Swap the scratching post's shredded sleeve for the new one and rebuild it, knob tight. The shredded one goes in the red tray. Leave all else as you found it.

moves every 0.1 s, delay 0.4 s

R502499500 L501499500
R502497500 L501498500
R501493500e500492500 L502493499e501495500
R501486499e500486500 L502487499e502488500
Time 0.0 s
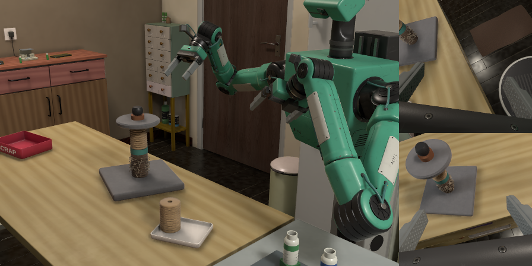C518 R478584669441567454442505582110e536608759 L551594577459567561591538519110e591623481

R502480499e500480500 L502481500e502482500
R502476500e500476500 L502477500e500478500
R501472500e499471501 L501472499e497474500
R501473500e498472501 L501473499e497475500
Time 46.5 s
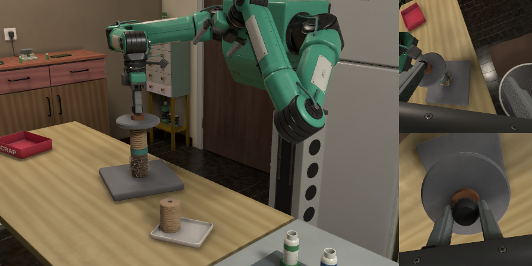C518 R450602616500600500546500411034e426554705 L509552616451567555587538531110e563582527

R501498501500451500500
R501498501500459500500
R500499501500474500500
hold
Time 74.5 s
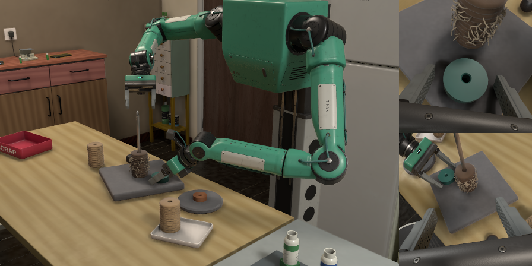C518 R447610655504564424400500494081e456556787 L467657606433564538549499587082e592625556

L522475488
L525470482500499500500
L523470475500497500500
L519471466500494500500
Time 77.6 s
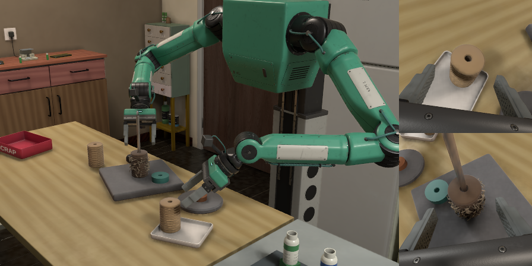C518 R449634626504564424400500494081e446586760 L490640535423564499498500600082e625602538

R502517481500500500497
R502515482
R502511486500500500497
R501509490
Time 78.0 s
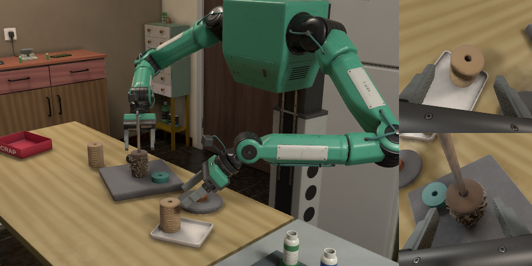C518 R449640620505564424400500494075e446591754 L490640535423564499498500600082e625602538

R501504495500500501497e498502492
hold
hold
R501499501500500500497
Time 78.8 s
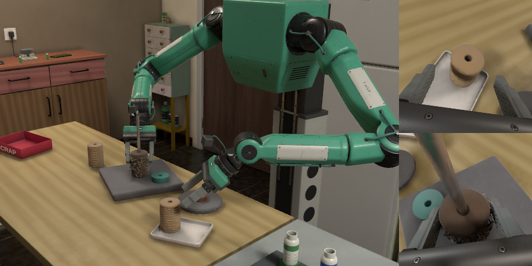C518 R450646613504565424400500494063e446596747 L490640535423564499498500600082e625602538

R500499501
R501499501500500500497
hold
R501500501500500500497
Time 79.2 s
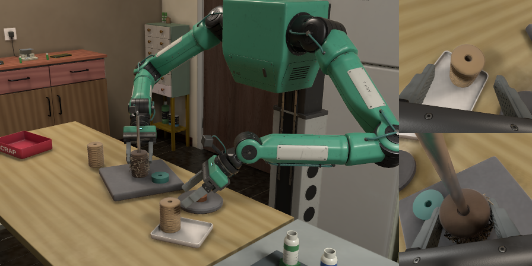C518 R450646613504564424400500494057e446596747 L490640535423564499498500600082e625602538

hold
R501500501500500500497
hold
R501500501500500500497
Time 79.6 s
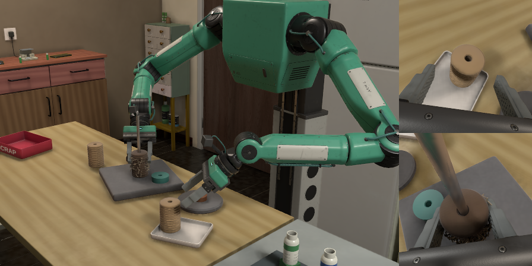C518 R450646613504564424400500494053e446596747 L490640535423564499498500600082e625602538

R501500501500500500497
R501500501500500500497
R501500501500500500497
R501500501500500500497
R501498501500500500497
R501491501500500500497
R501481500500500500497
R500469501500500500497
R500459501
R500453501500500500497
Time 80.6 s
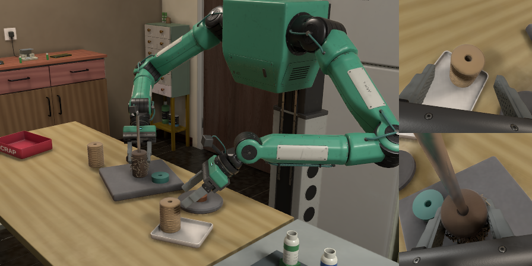C518 R450644613504564424400500494051e446596747 L490640535423564499498499600082e625603538

R500450500e487479498
R500451500
R500450500
R500449501
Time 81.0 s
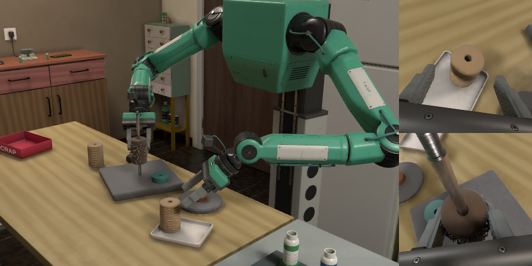C518 R450628613504564424400500494051e443591748 L490640535423564499498500600082e625602538

R500450501
R500450500
R499451501e489478493
R491455506500501500500
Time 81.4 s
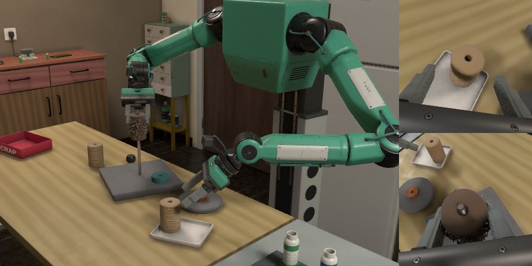C518 R450607613504564424400500494051e438582747 L490640535423564499498500600082e625603538

R481461513500502500500
R468477521500504500500
R458492527500505500500
R454502530499507500500
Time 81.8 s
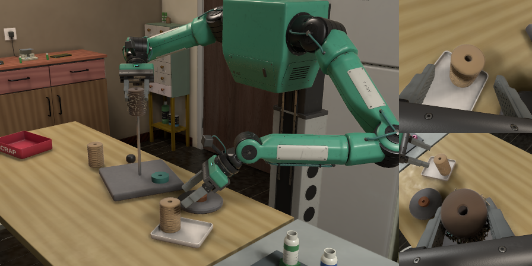C518 R448587613504565424400500495051e434573745 L490640535423564499498499600082e625602538

R453506530499508500500
R453510529500510500500
R453513528500511501500
R455515528500512501500
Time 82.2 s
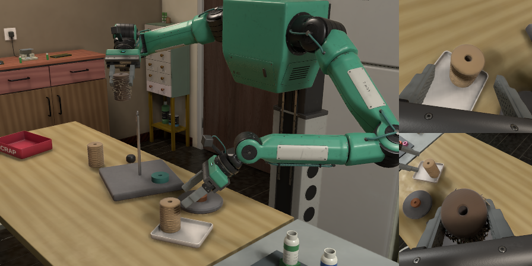C518 R432582624499564423400500502051e437568756 L490640535423564499498500600082e625602538

R455517529500513500500e509494517
R455518529500514500500e507494513
R455517529500514501500
R455517529500513500500
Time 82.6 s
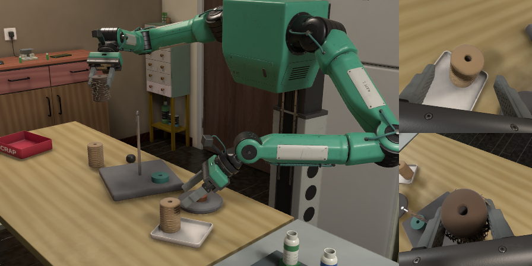C518 R411587636487564424402500517051e442566767 L490640535423564499498500600082e625602538

R455518529501513500500
R455517529501513500500
R456517529500513501500
R455517529500514501500
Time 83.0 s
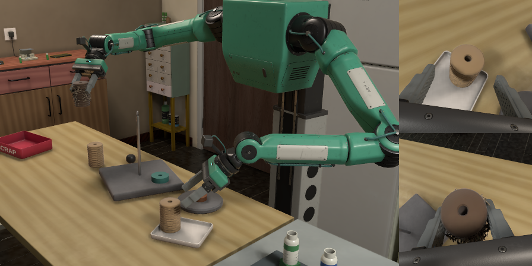C518 R391595648472564428407500536051e445564772 L490640535423564499498500600082e625603538

R456517529500513500500
R456517529500513500500
R455516529500514501500
R456516529500514501500
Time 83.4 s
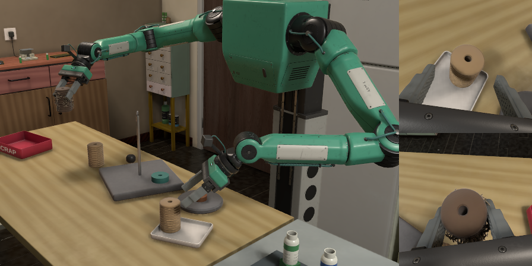C518 R371603661459564436416500554051e446565773 L490640535423564499498500600082e625603538

R457517529500513500500e493506487
R456517529500513500500 L501499500
R456517528501513501500
R459522528501513501500
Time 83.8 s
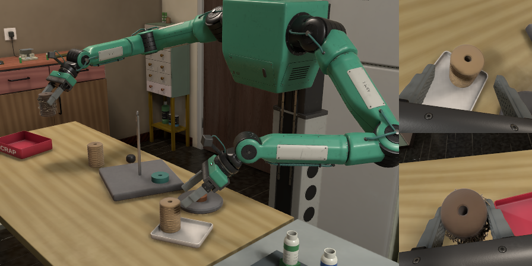C518 R352611673447564445428500569051e445568771 L490640535423564499498500600082e625603538

R462527526500512500500
R468535521500510500500
R475541516500508501500
R484546511500505501500
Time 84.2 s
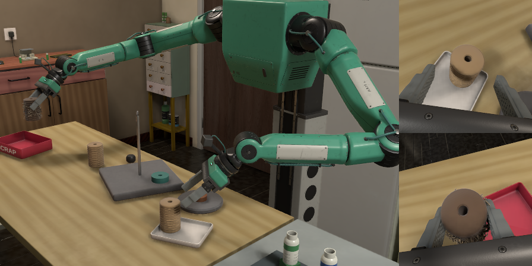C518 R332620686438564456442500582051e442572764 L490640535424564499498500600082e625602538

R492545506500503500500
R498536502
R501526500
R502516499
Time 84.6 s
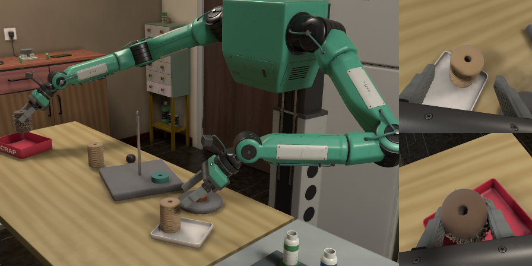C518 R321637694433564463452500588051e440580753 L490640535424564499498500600082e625602538

R502509499
R501503500
hold
hold
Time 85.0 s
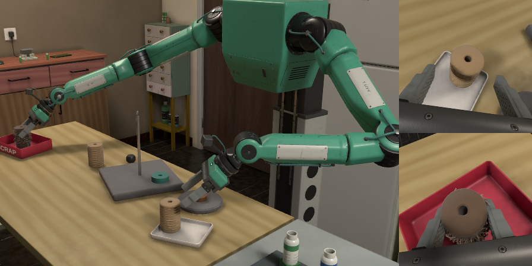C518 R320650694433565464453501588051e440586746 L490640535423564499498500600082e625602538

hold
R501499500500500500500
hold
hold
